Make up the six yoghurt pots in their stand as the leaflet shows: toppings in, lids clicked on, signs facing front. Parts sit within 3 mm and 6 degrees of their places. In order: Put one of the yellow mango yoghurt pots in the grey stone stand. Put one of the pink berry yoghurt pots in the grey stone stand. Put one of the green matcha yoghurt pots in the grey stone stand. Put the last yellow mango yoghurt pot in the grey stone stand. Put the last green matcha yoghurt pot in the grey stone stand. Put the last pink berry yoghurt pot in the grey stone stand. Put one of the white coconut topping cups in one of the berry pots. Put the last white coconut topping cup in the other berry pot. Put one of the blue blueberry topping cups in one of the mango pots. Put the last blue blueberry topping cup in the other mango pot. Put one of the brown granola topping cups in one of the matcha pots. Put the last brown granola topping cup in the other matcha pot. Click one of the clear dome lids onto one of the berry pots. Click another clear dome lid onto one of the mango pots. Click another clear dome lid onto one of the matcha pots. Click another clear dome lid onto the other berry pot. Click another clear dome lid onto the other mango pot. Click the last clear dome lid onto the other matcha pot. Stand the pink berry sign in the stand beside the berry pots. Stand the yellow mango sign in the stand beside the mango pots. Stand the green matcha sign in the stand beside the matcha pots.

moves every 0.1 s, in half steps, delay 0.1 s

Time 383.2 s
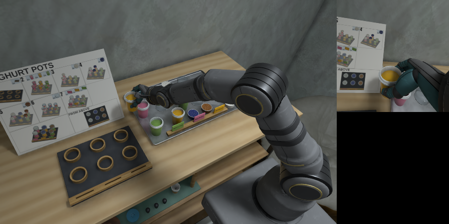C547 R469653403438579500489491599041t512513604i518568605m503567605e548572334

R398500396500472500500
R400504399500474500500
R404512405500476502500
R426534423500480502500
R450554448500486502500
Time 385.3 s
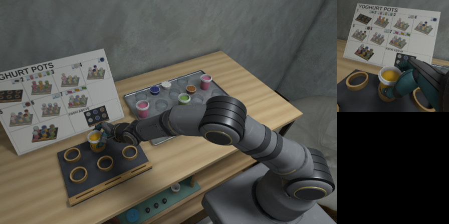C547 R441672372441579483464492593041t513513604i518568605m503567605e532588327

Rt500509499i499495500m501496500
Rt499500500i500499500m500499500
R502502502500502498500t500499500i500501500m500501500
Rt500499500i500502500m500502500
R500500500500502500500t500498500i500502500m500502500
R502494502t500497500i500503500m500503500
R508480505t500491500i500508500m500508500
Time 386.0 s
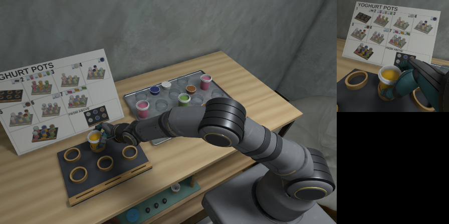C547 R441673372441579484465493593046t513511605i518571605m503569605e532589326

R519464511500502500500t500486500i500513500m500513500
R542450527500508500500t500485500i500513500m500514500
R566444545500514500500i500507500
R594450569500520500500
R609464584500524500500
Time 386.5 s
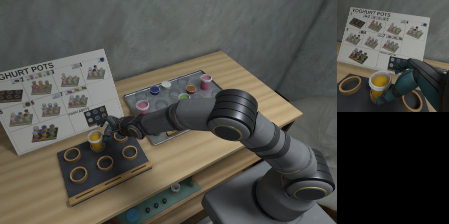C547 R450663378440579488471493595079t513494605i518586605m503584605e539579327

R618480593500528500500
R620490597500528500500e538470521
R622492597500528500500e536476523
R622494597500530500500e534480527
R620494597500530500500e535484531
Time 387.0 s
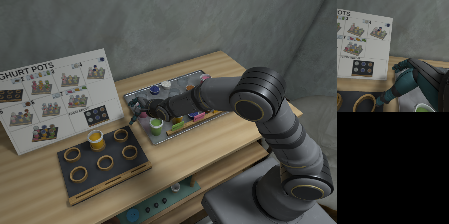C547 R477659400438579501492492599079t513493604i518585605m503585605e549571333

R620494597500530500500e533488532
R620494597500530500500
R620492597500530500500
R620492597502528500500
R620494597502528500500
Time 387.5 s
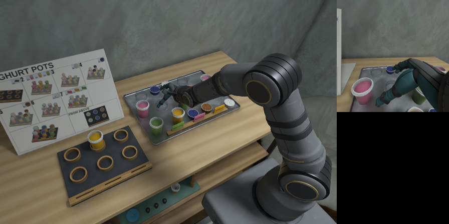C547 R505658423440579516517492598079t513493604i518585605m503585605e557569341

R620494597500530500500
R618494597500530500500
R618492595500530500500
R618494595502530500500
R618496595502528500500
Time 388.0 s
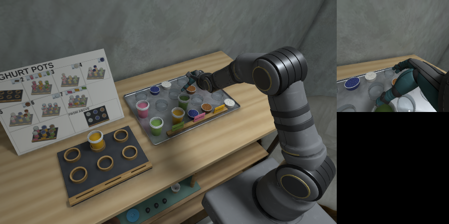C547 R533656446446578530539492592079t513493604i518585605m503585605e564572351

R615498591502528500500
R603506582500526500500
R583518568500522500500
R551532542
R523536518
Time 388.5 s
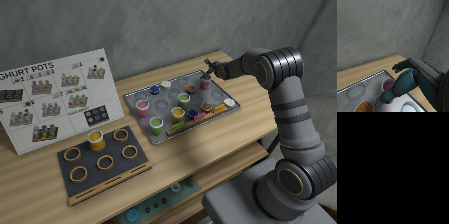C547 R555657464452578540556492583079t513493604i518585605m503585605e569578360

R504526504
hold
hold
hold
hold
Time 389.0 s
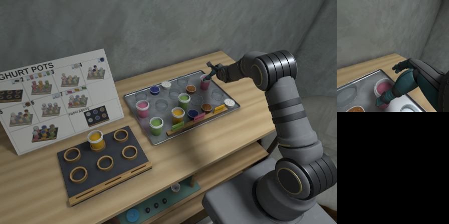C547 R558663467453578541557491582079t513493604i518585605m503585605e569581364

hold
R500512498
R498526496
R494542498
R492548503
R492544507e475536514
R494534506e479530510
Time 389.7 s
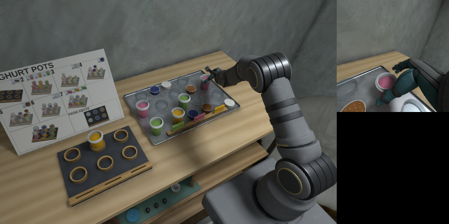C547 R557670467453578541557492582079t513493604i518585605m503585605e566587366

R494520502e486518505
Re496506502
R500500500
hold
hold
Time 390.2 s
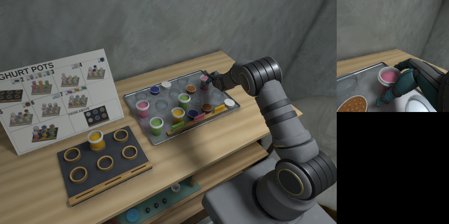C547 R556674467453578541557491582079t513493604i518585605m503585605e564589367

R500498500500502500500t500506500i500494500m500495500
Rt500511500i500489500m500489500
Rt500511500i500489500m500488500
R502500500500502500500t500510500i500490500m500488500
Rt499511500i500489500m500488500
Rt500512500i500489500m500488500
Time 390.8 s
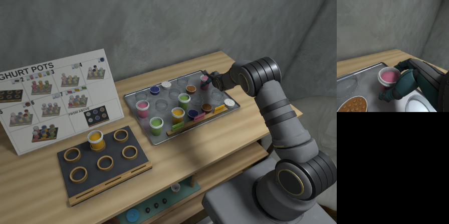C547 R556674467454578541558491581055t513505605i518573606m503573605e563589367

R500500500500502500500t500510500i500489500m500489500
R500496500t500502500i500499500m500501500
R498482500t500509499i500496499m500501499
R494462496t501516497i499493498m500499498
R481436487500496500500i499491498m500497498
